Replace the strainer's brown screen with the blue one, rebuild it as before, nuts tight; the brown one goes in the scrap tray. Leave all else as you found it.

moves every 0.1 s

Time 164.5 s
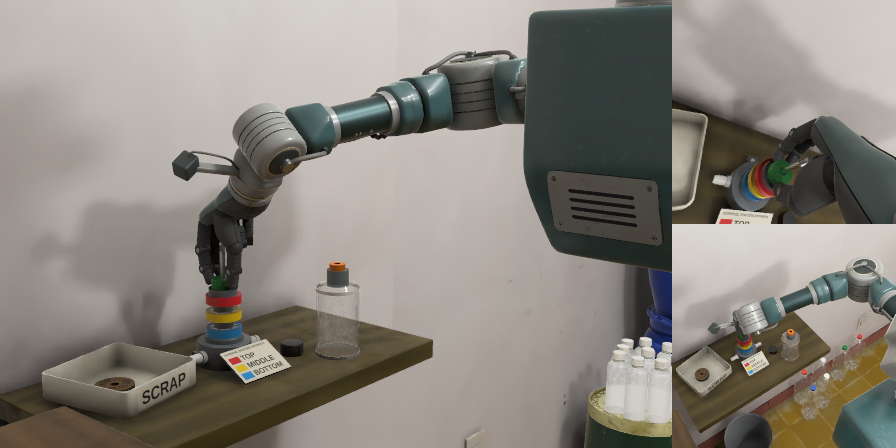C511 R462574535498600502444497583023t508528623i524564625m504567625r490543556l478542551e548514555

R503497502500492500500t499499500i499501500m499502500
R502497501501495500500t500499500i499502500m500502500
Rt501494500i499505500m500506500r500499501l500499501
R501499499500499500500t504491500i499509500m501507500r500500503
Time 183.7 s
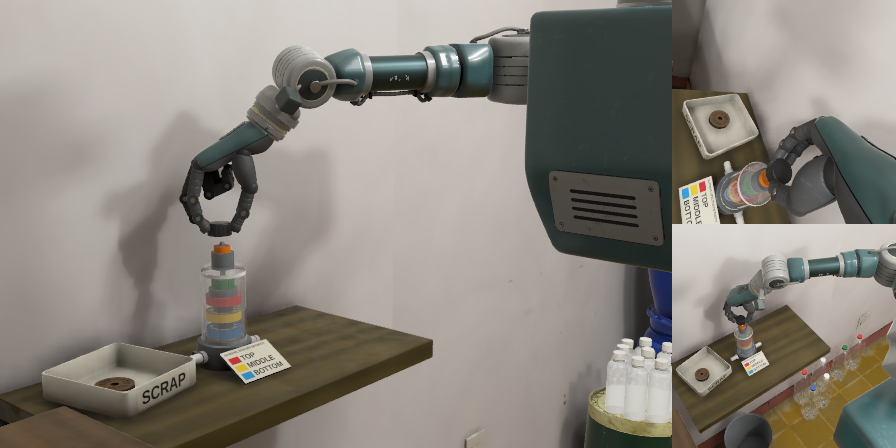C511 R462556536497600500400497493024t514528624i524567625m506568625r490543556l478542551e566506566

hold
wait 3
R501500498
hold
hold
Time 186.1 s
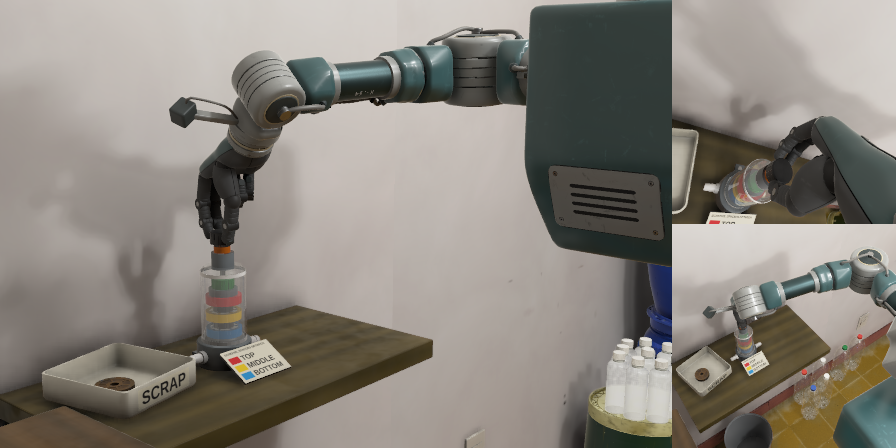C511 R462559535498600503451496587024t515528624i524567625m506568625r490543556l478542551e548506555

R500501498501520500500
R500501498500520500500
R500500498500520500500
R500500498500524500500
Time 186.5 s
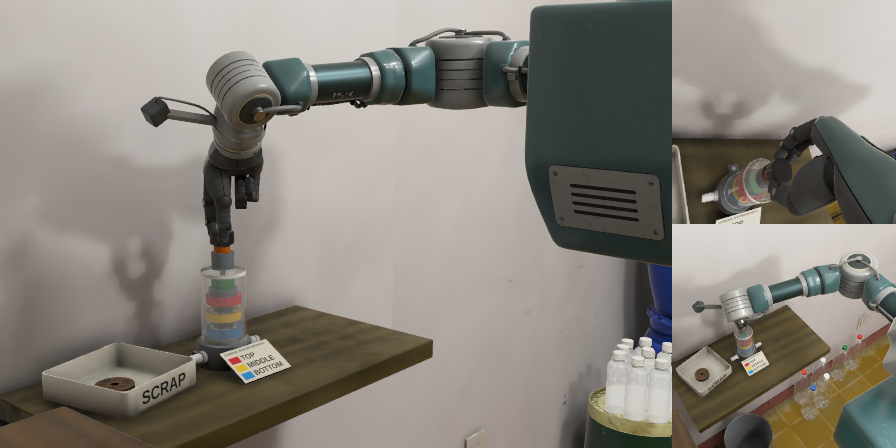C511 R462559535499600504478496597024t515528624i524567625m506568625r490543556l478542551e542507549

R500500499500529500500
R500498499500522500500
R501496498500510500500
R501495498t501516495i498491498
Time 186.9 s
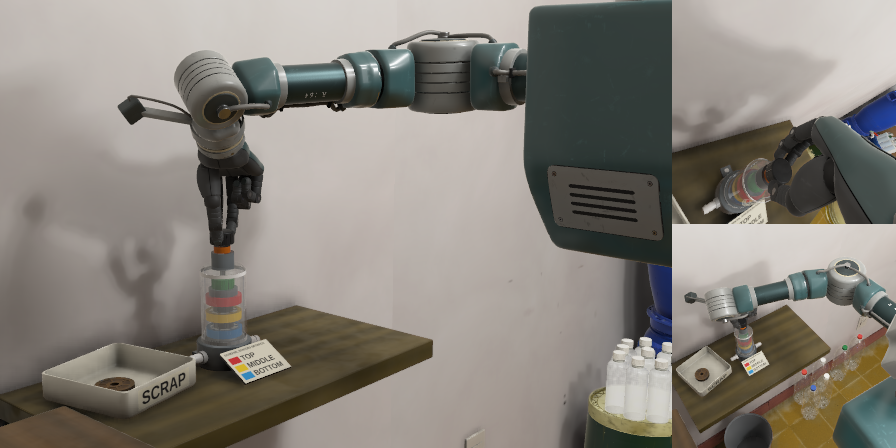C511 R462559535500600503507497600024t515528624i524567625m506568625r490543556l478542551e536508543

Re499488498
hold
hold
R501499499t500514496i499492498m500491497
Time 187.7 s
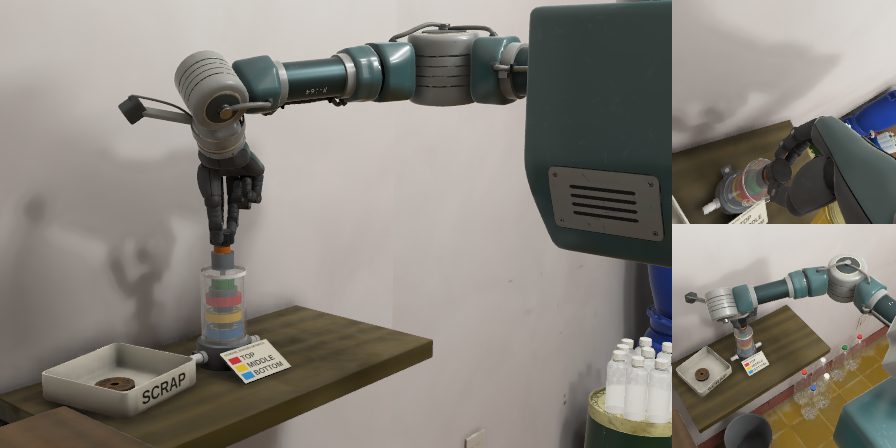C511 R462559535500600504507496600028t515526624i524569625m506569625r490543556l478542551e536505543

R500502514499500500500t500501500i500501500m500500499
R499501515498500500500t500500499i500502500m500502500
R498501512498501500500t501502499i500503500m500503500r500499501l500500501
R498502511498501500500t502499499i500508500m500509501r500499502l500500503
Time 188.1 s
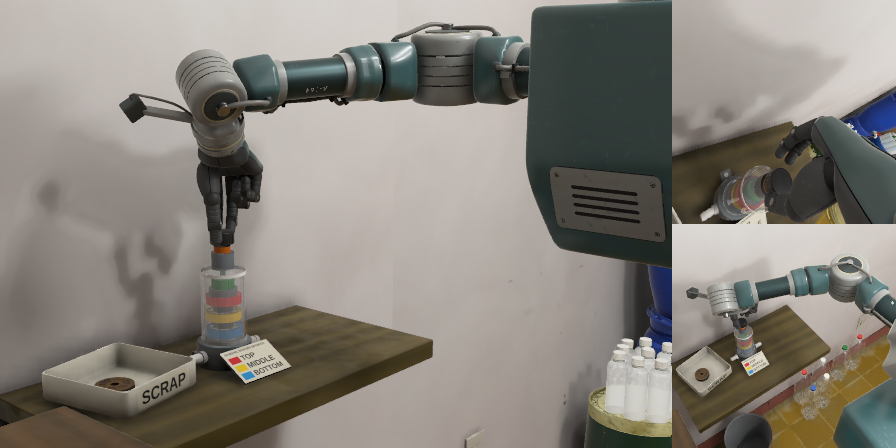C511 R461559539500600501506499600041t514515625i524571625m506571625r490543556l478542551e537505544

R498502510t502505499i500504500m500504500r500498506l501498505
R499501511499500500500t501502499i500508500m500507500r500499504l501499503
R500501510498500500500t500505500i500504500r501497504l501497504
R502501511t498503500i500507500m500507500r500498504
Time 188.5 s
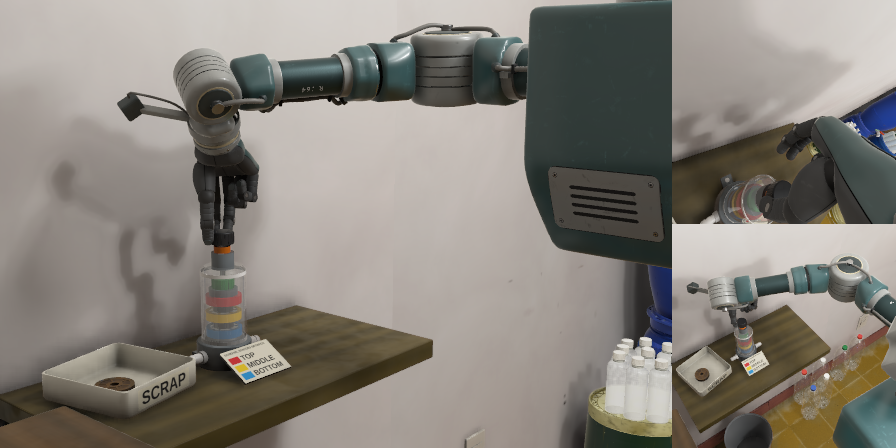C511 R459560542500600498506502600056t518508624i524579625m506579625r490541561l478540556e537506545

R503501510499500500500t497505500i500504500m500504500l501499503
R503502510499500500500t495503500i500506500m500506500r500500502
R503502511498500500500t493504500i500503500m500503500r500501502
R507502514t491500500i500506500m500506500l500500501
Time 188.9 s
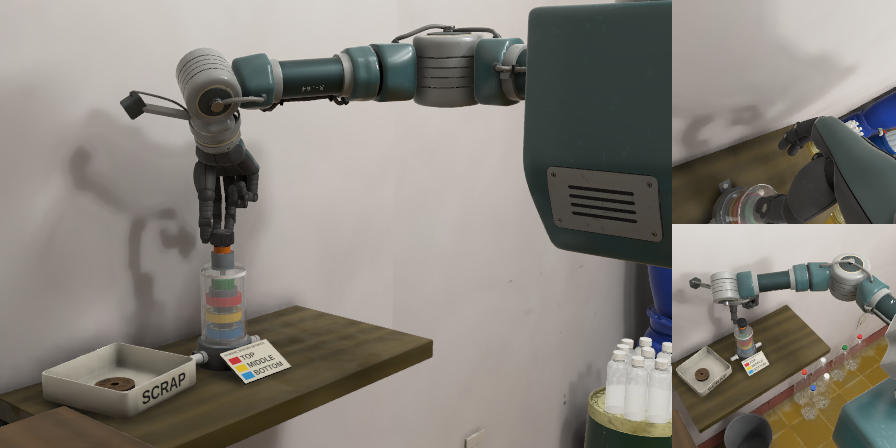C511 R459560546500600495507505600064t521507624i524585625m506585625r490540565l479539559e538506546

R513501515t490502500i500502500m500502500
R519501509t488500500i500504500m500503500
R521501500t485499500i500502500
R517501488500499500500t488494499
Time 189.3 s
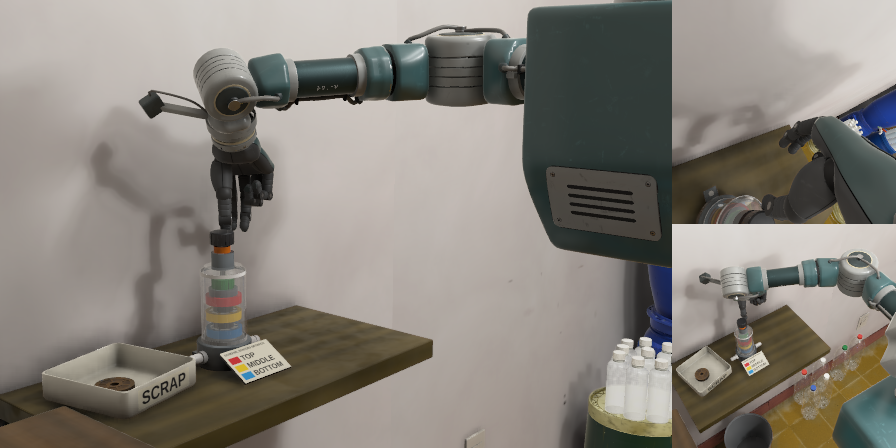C511 R465560551500600495508505600063t512510625i524589625m506588625r490540566l479539559e544506551

R509501481t494493499
R498501480t503497500
R490501483t507499500
R484500491
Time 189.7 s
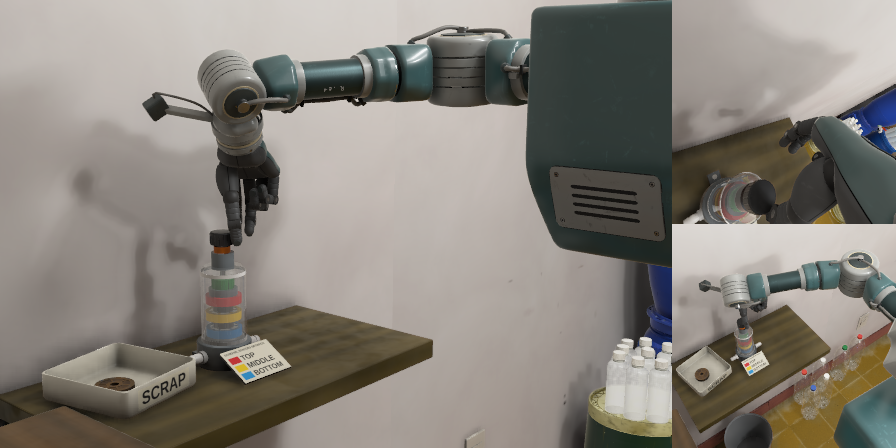C511 R465561544500600495507505600070t507504624i524589625m506589625r490540566l479539559e542506550

R482499499t509500501
R485499509t510502501
R491499518t510505501
R501499521t506508501
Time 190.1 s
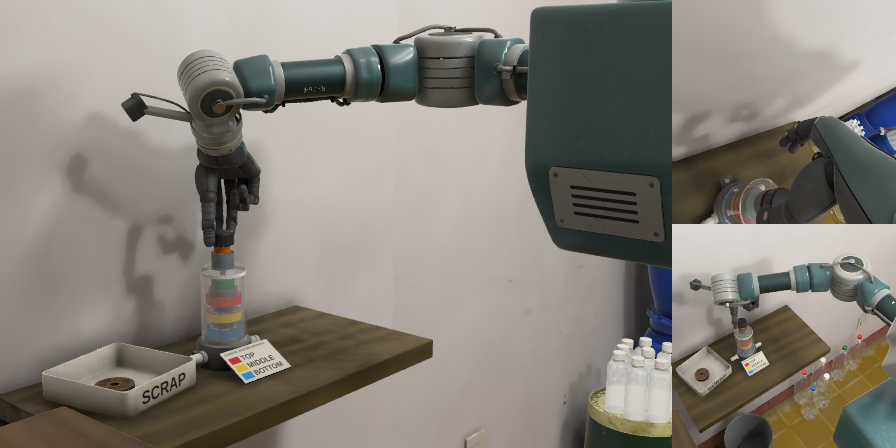C511 R459561545500600495506505600076t518499624i524589625m506589625r490540566l479539559e538506546

R510499518t501509501
R518499510t497508501
R521500502t493506500
R518501491t491501500
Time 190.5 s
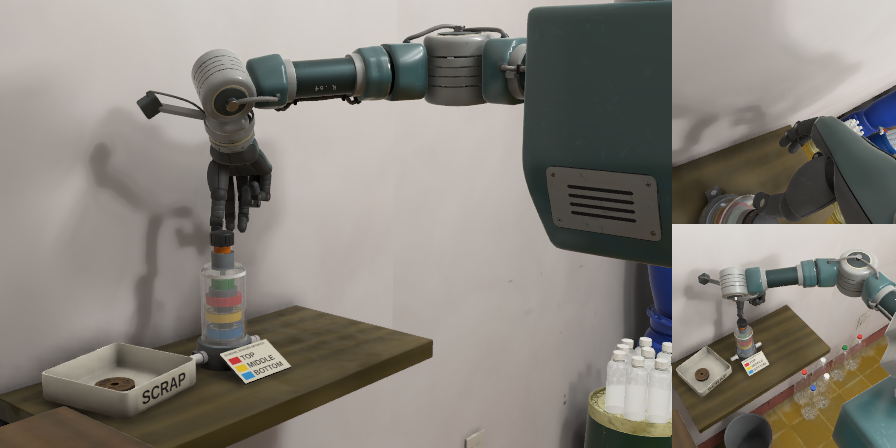C511 R464561551499600495508505600063t524512625i524589625m506589625r490540566l479539559e543505551

R512501482t489496500
R501501478t491492500
R492501479t495488499
R491500486t499488499
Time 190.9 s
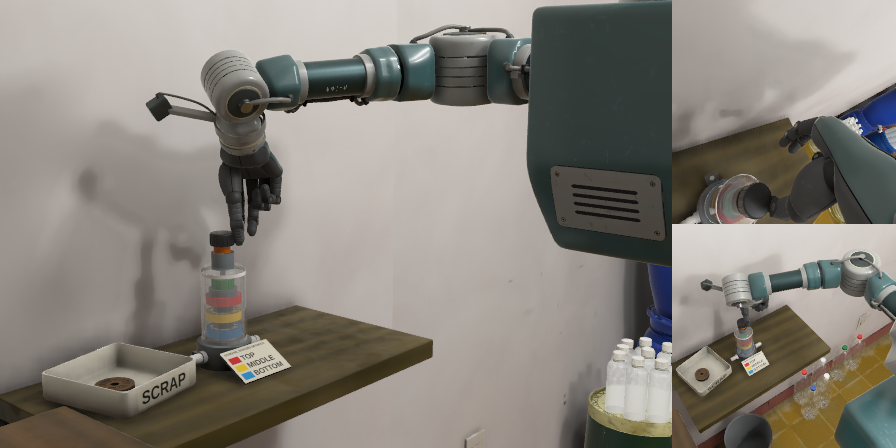C511 R466561544500600495507505600064t508510624i524589625m506589625r490540566l479539559e543506550

Rt505490499
Rt506494500
Rt506497500
Rt506499501
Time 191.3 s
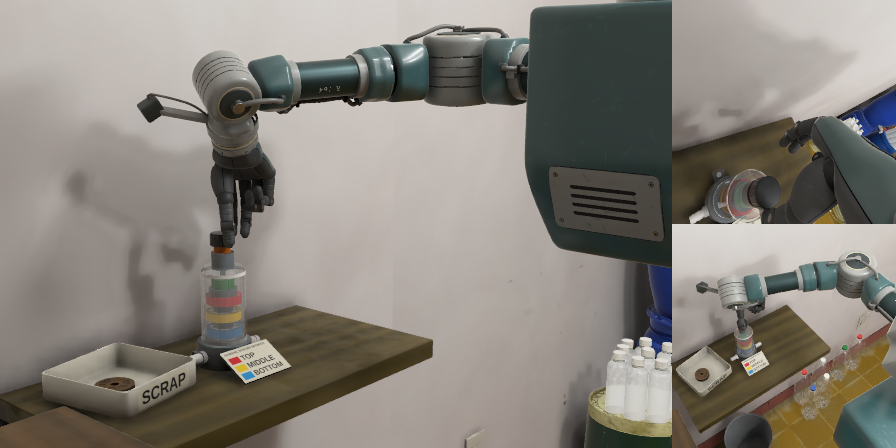C511 R465561543500600495507505600074t511500623i524589625m506589625r490540566l479539559e542506549

R498499498t506501501
R495500499t506503501
R494500499t505504501
R494500501t505506501
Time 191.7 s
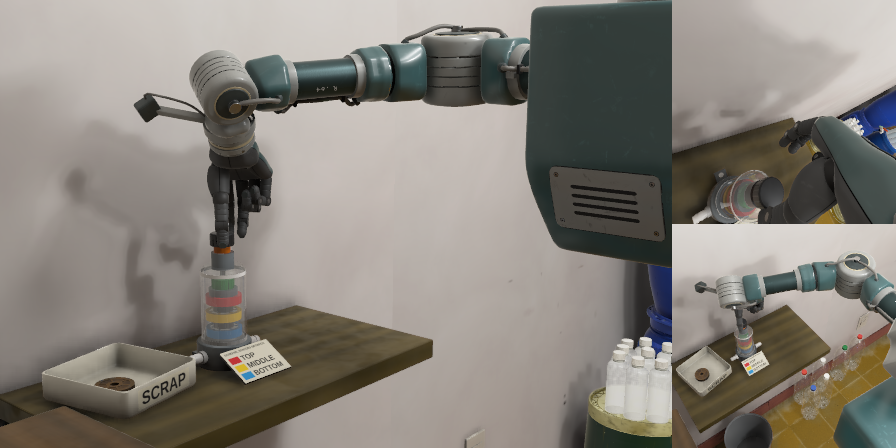C511 R464561543500600495506505600076t514498624i524589625m506589625r490540566l479539559e541506548

R494500502t504507501
R495500503t504508501
R496500504t502510501
R497500505t501510500
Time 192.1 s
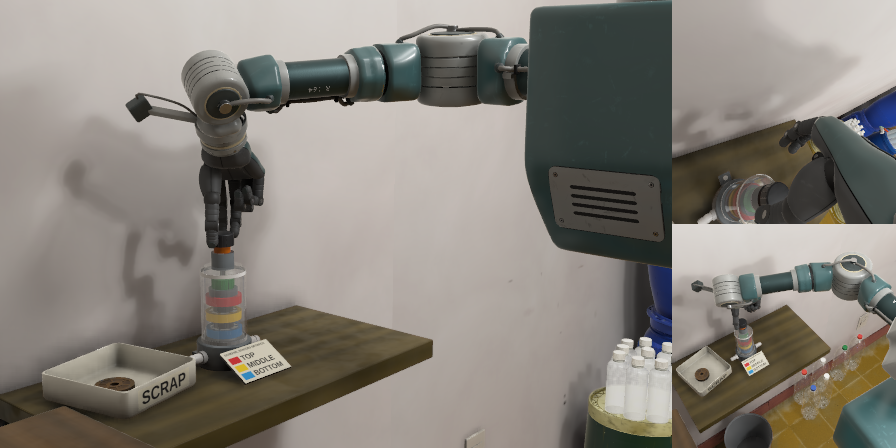C511 R461561543500600495506505600075t519499624i524589625m506589625r490540566l479539559e539506547

R498499506t499511500
R499499507t498511500
R500499508t496510500
R502500508t494509500
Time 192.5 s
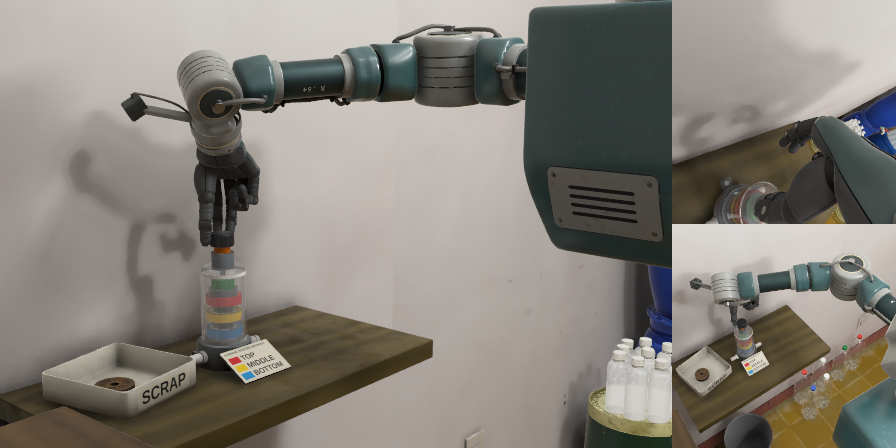C511 R459561545500600495507505600069t521505624i524589625m506589625r490540566l479539559e538506546

R504500507t493507500e503506503
R505500507t491505500e502505503
R506500506t490502500
R507500505t489500500
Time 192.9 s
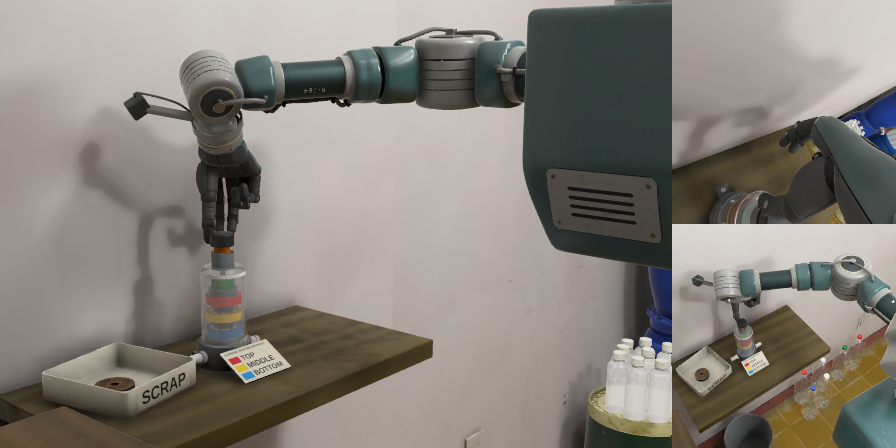C511 R459561548499600495507505600062t520512625i524589625m506589625r490540566l479539559e539506547

R508500503t489497500
R508500501t490494499
R507500500t492491499
R507500499t494489499
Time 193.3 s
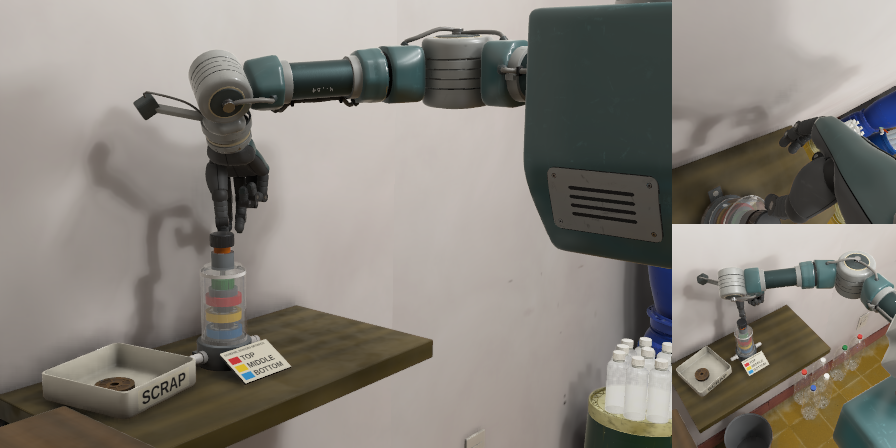C511 R462561551499600495508505600061t512513624i524589625m506589625r490540566l479539559e542506549

R507500497t496489499
R507501496t498488499
R506501495t501488499
R505501493t503488499
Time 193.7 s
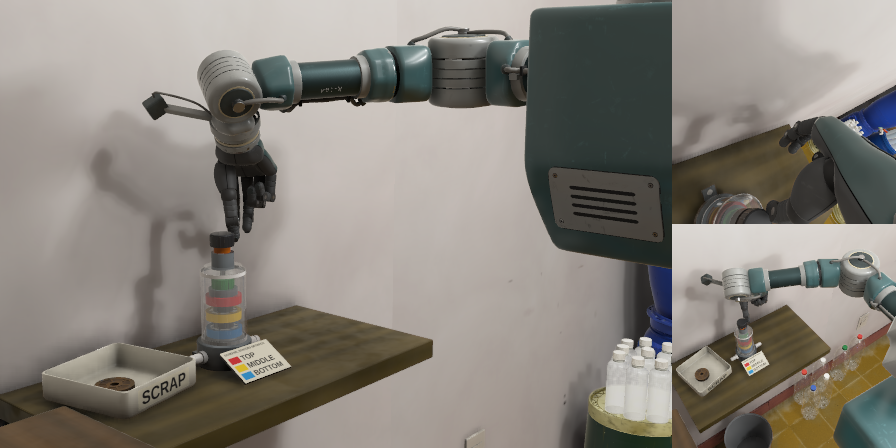C511 R465561551499600495507505600067t508508624i524589625m506589625r490540566l479539559e544506551

R504500492t504489499
R503500491t506490500
R502500491t508490500
R501500491t509492500
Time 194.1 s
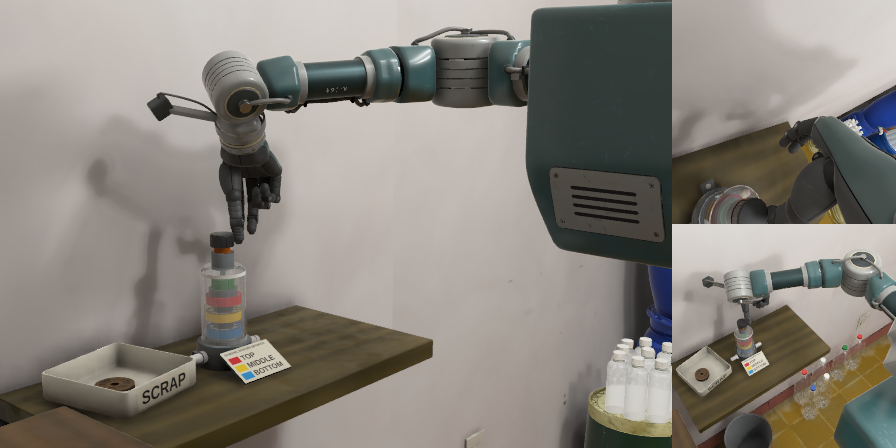C511 R467561549500600495507505600071t509503624i524589625m506589625r490540566l479539559e544506552

R500500491t509493500
R498500490t510494500
R498500490t511495499
R496500490t512496499
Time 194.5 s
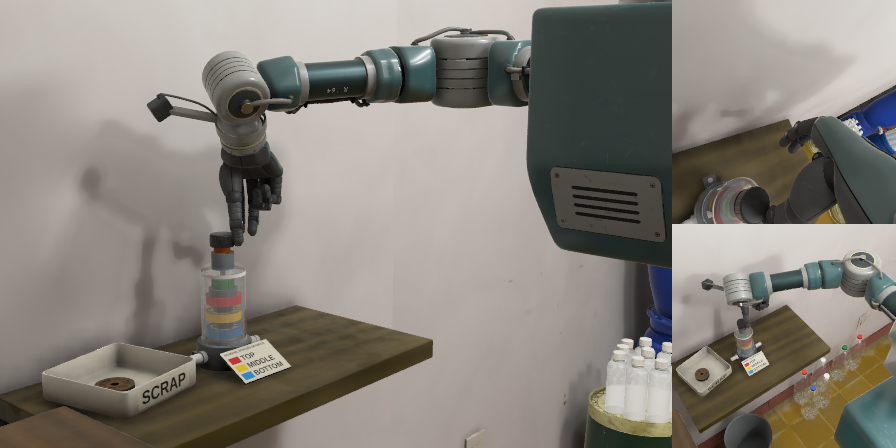C511 R467561546500600495506505600072t510502624i524589625m506589625r490540566l479539559e544506551

R495500491
R493500492t512495500
R493499492t513495500
R494499494t515496500
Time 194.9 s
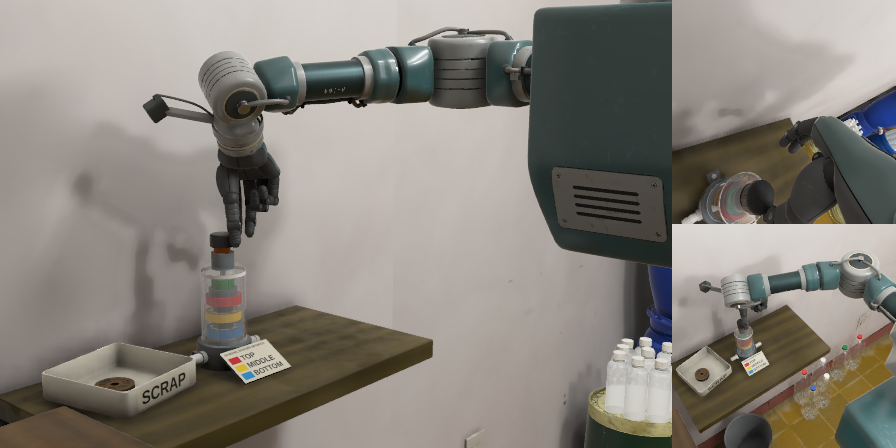C511 R466561544500600495506505600071t510503624i524589625m506589625r490540566l479539559e542506550

Rt516496500
R496500497t517497500
Rt518497500
R497499496t512500500i500498500m500498500
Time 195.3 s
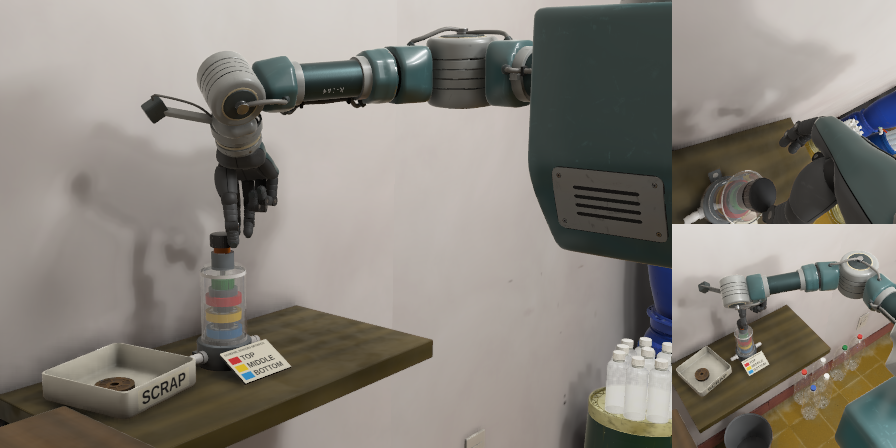C511 R466561544500600495506505600072t511503624i524589625m506589625r490540566l479539559e542506550

R504499493502501501500t506505501
R510498488503501501500t505511501i500495500m500495500r500500498l500501498
R499497480505502500500t503516500i500493500m500493499r500500497l501500497e491492490
R483497476507500499500t501521498i499489500m500489499l501500497e476492474
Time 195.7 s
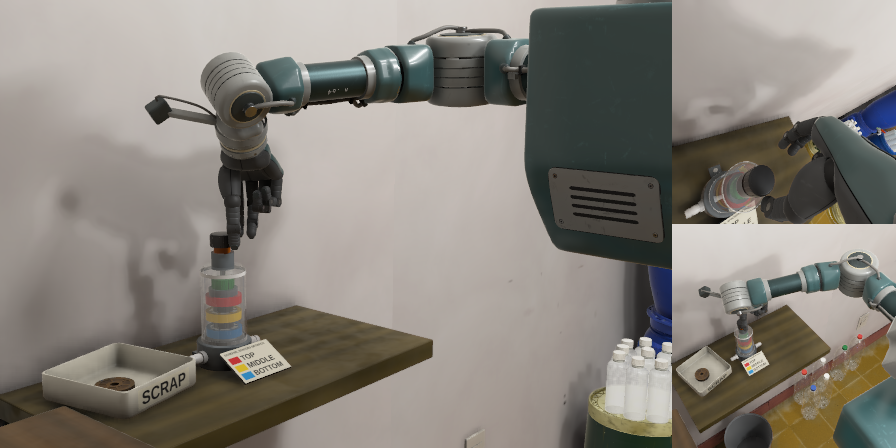C511 R467561540499600499506501600057t516513625i524585625m506584625r490540564l479539558e541505549

R481497480506490499500t500519497i499489499m500489498r500500497l501501497e485495483
R491499491503478499500t500495500i500498500m500499501r500500503l500500503
R500500501500463500500i501497500m500497501
R503500502499450500500t500500501i501498500m500499501r500500503l500499503
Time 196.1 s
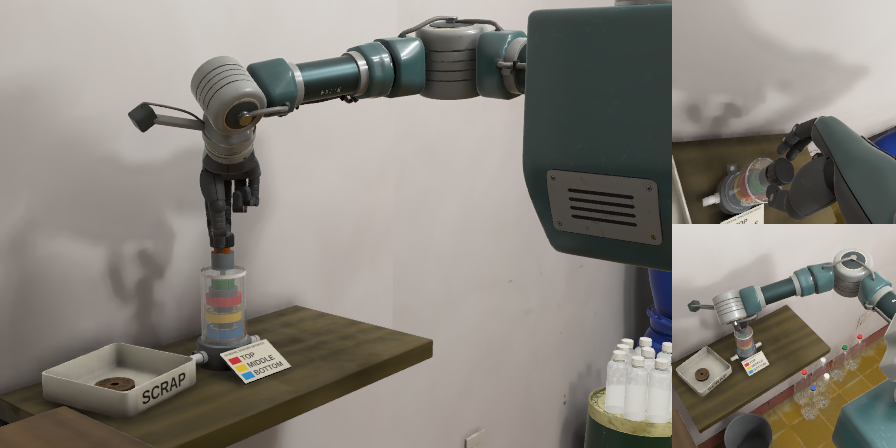C511 R461560535500600504485496599039t516523623i523577625m506577624r490540564l479539557e541502549

R503499500499444499500t500500501i500499500m500499500r500500501l500500501
R502500498500443499500t500503500i500499500m500499500
R500500498500450500500t499498500i500499500
R500499499500460501500
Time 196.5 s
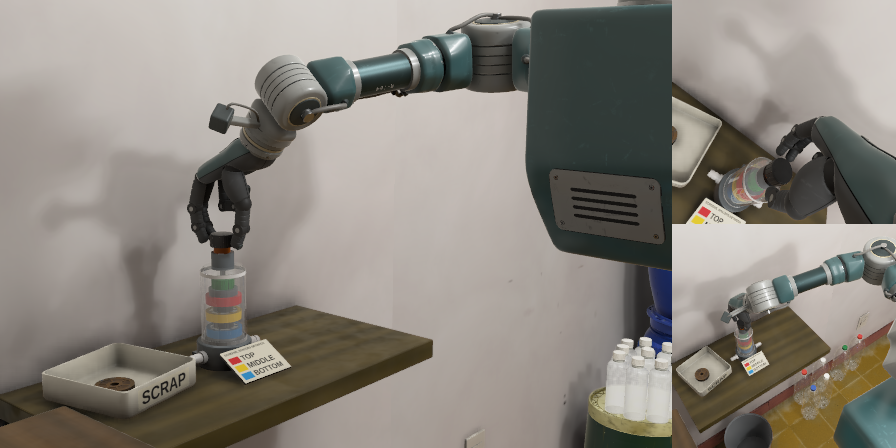C511 R462560536498600503416497555039t515521624i524574625m506575625r490540566l479539559e557501561

R500499499500476501500m500499500
hold
hold
hold
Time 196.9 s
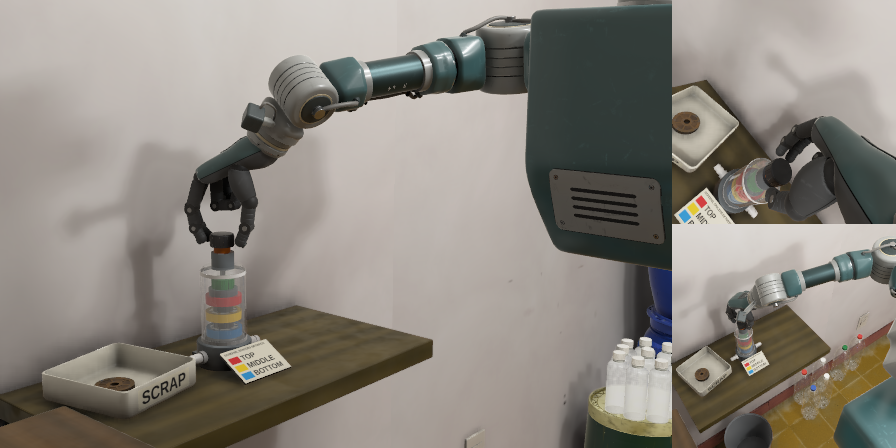C511 R462560536496600502407496536039t515520624i524574625m506574625r490540566l479539560e561502564

R500499498499500500500t500502500i500498500m500498500
Rt500507500i500493500m500493500
R500500498499501500500t500511500i500489500m500489500
R500500498t500511500i500489500m500489500
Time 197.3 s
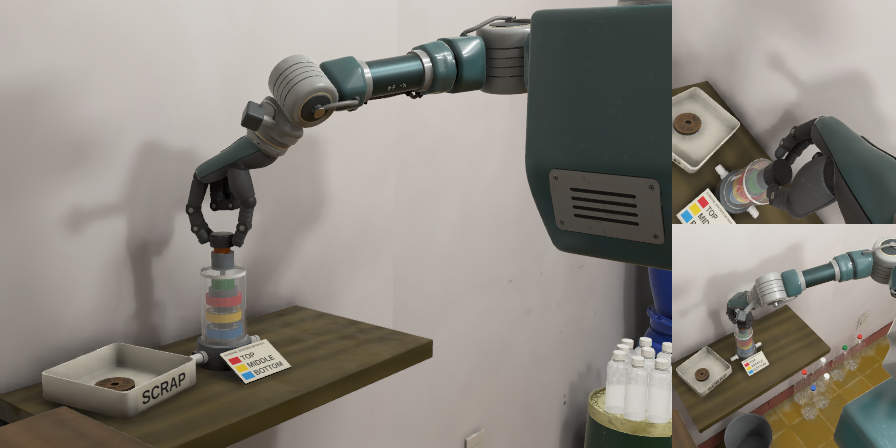C511 R462560536496600501407496536028t515525624i524568625m506568625r490540566l479539560e562502564

R500500498500502500500t501507498i499497499m500497499
R500500498t503525491i498491496m500490495r500501498l500501498
Rt505540480i497483492m499482490r500500497l501500497
Rt506543479i497480493m499480490l501500497
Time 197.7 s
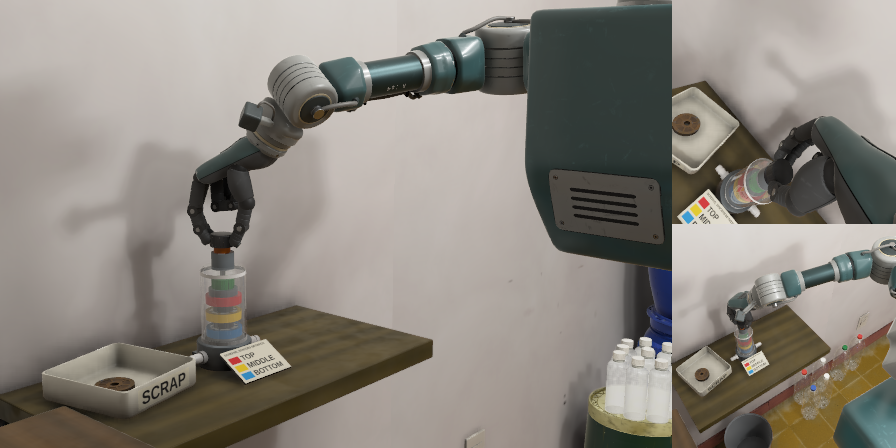C511 R462560535497600501407497538023t515528624i523565625m506567625r490540564l479540558e561502564

Rt505543478i497479492m499478490r500500497l501500498
Ri497478492r500500497l500500498
R499498499501502500500l500500498
R499498499501512500500r500500497l500500498
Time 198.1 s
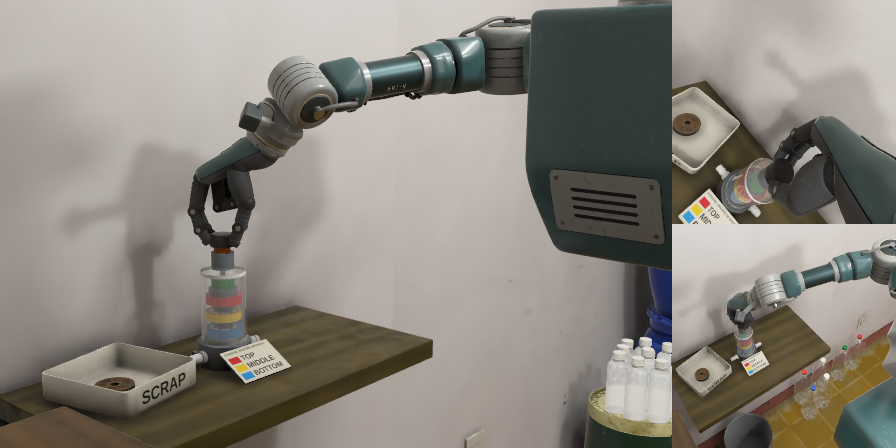C511 R462560535497600501408497538022t515529624i523565625m504566625r490540561l479539555e561502563

R500498499500522500500
R500498500500527500500r500501497l500501498
R500498500501527500500
R500498500501526500500
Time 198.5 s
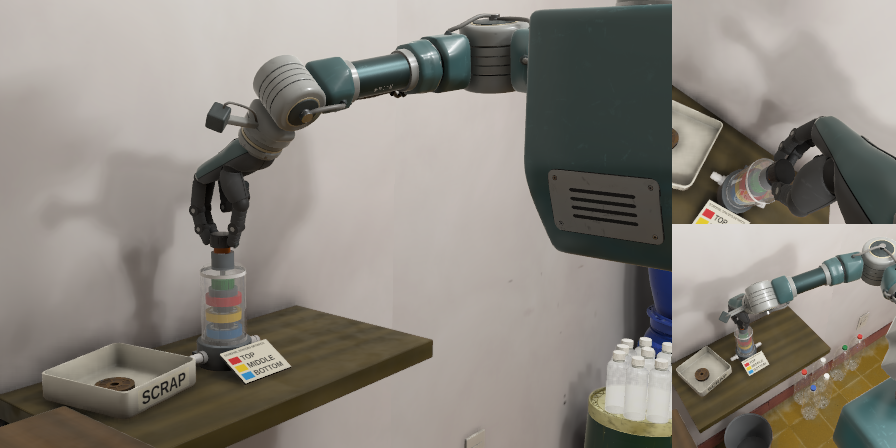C511 R462560535497600501422497563022t511529624i523564625m504567625r491540558l479540553e554501559

R501498500500526500500t511542478i498480492m501477489r499501499l500501498
R501498501500526500500
R501498500501525500500
R501498500501519500500t515542478i496482493m497476488r500501499l500501499
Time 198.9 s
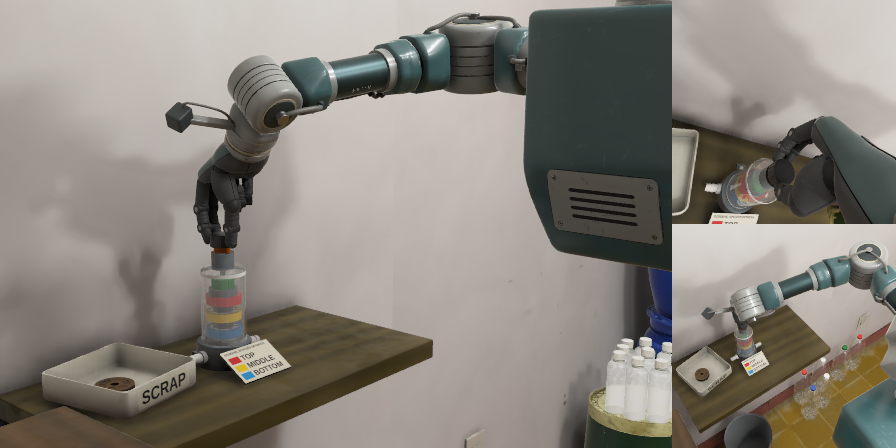C511 R462561535498600503453497588020t506530623i526562624m509568625r490541557l478541551e547501554

R502498500500513500500
R502498500500510500500t519542478m496475488r500501499
R502498500500509500500
R503498500500509499500t520542478i495483493r500501500
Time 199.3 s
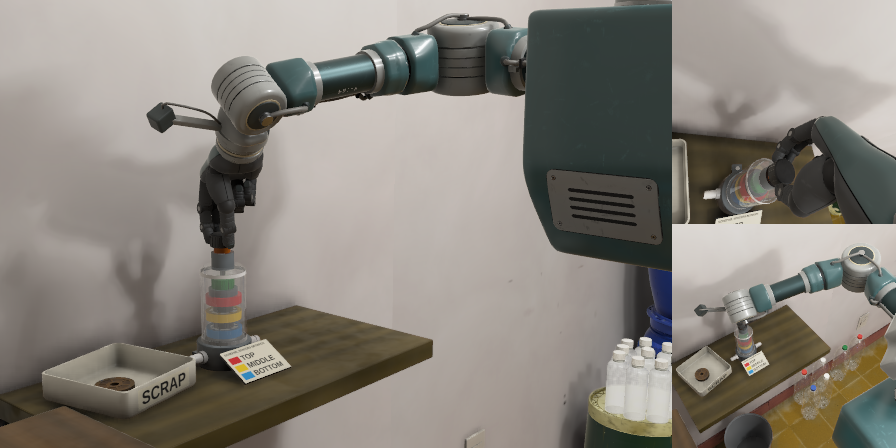C511 R461561535498600503467496594020t507530623i526562624m509568625r490542556l478542550e543502551

R502498500500509500500
R501499499500498500500t520542478
hold
hold
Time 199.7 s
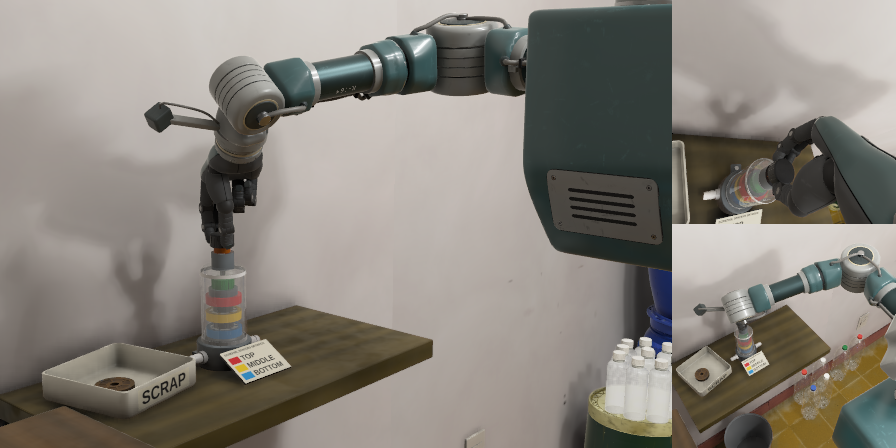C511 R462561535499600503468496595021t510529624i525563625m508568625r490543556l478542550e543502550

Rt519542477i496481492
hold
R501499499500499500500t513528490i497488496m498484494
R502498500500496500500t502505499i499498499m499497499
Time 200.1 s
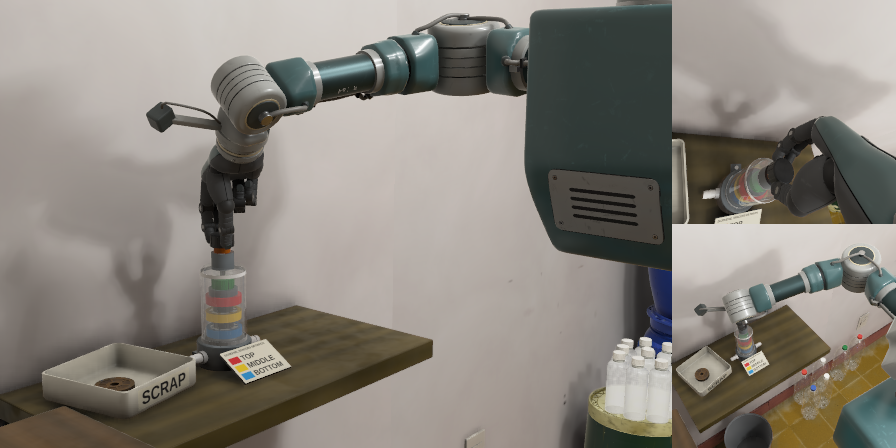C511 R462561535499600503467497594022t511529624i525563625m508568625r490543556l478542550e544501551

R502496501500493500500t499499500i499501500m500501500
R502496500501491500500t499499500i500501500m500501500
R502496500501492501500t500499500i500502500m500502500
Rt500499499i500502500m500502500
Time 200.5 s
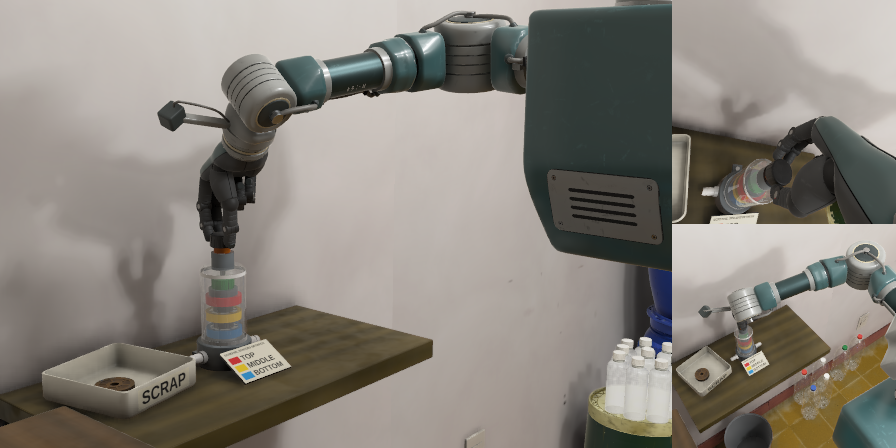C511 R462560536498600504456496590028t511525624i526566625m508570626r490543556l478542550e546501553

Rt501493500i499507500m500507500r500499502l500499502
Rt503492500i499509500m499506500r500497504l500499503
Rt504495500i498507500m499503500r500498507l501498506
Rt503499500i499502500m499499500r500500504l501499503
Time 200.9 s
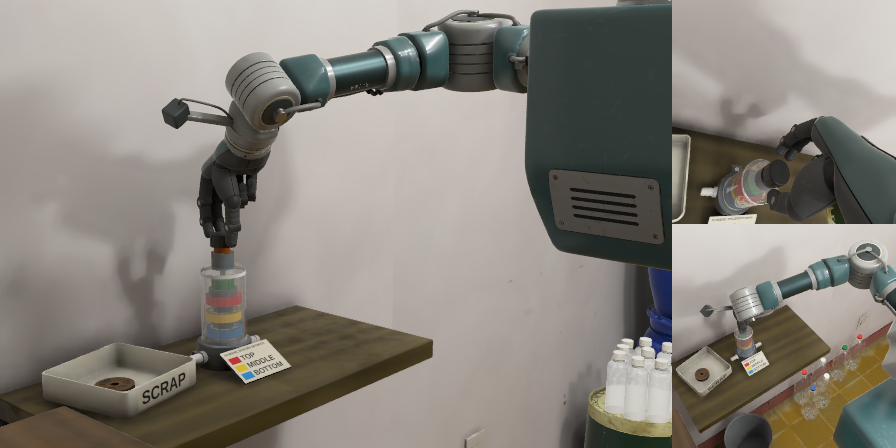C511 R462559536497600504455496589042t513518624i524575625m507576626r490540560l478541554e547500554

R500497498r500500503
R500488498t501501500r500500502l500500502
R502475497t501496500i500505500m499505500
R507463493t500490500i500510500m499510500r500500502
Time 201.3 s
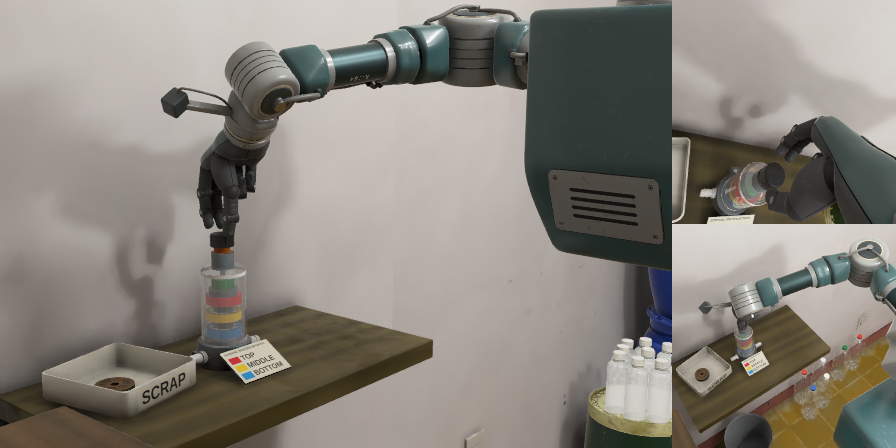C511 R462555536497600504455496589041t515519624i524575625m507575626r490541564l478540557e547498553

R514458486r500500502l500500502
R524462477
R532472469499500499500
R536483466l501499501
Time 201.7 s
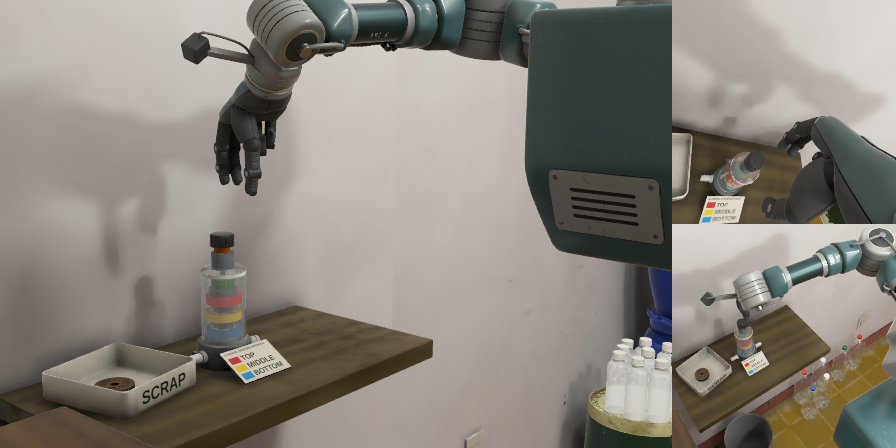C511 R471540528497600503455496589059t514510624i524584625m506584626r490541566l478540559e551489554

R533491469e507484500
R525496476e505483498
R516497484e503488498
R508499492
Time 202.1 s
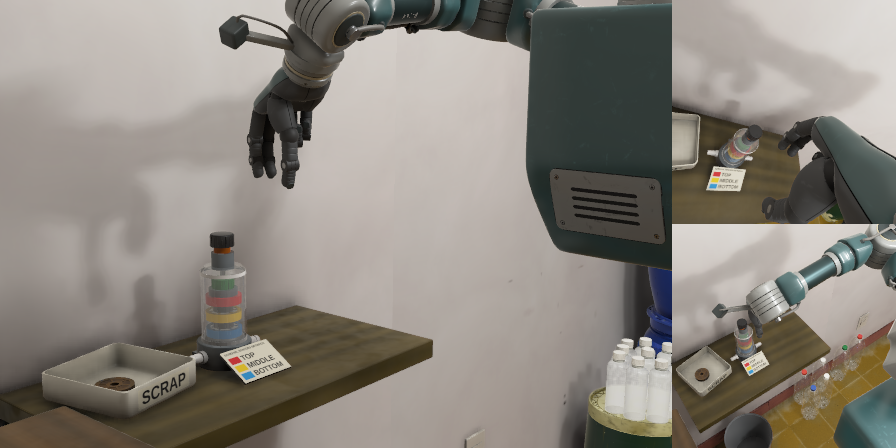C511 R482537518498600503455496589060t514509624i524584625m506584626r490541566l479539559e553483554

hold
hold
R500500498
hold
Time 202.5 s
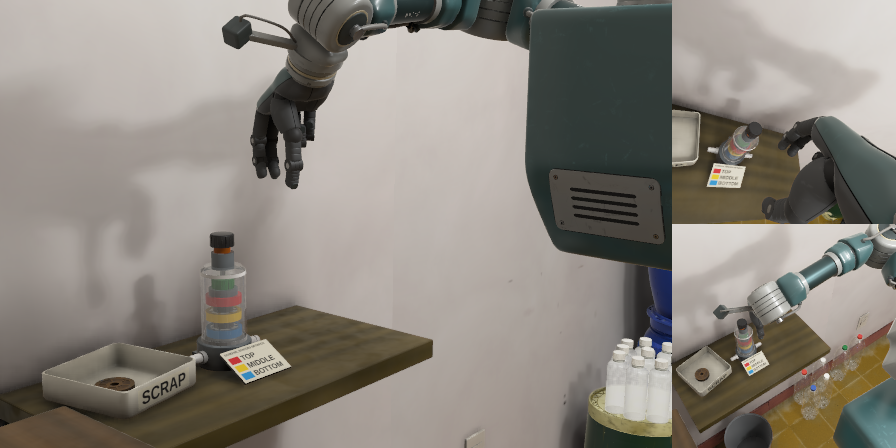C511 R483537518498600503455496589060t514509624i524584625m506584626r490541566l479539559e553483554

hold
hold
hold
hold
